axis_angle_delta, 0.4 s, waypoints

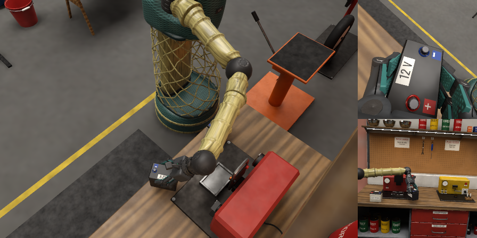R 627 -867 119, -55 -32 -77, -51 86 0, 70. Camera 965 -1154 1171, -38 41 -83, 73 69 1

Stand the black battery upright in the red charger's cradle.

position: 1.6 3.5 2.5; rotation: -0.05 0.03 1.00 9.5; gripper: 6.0
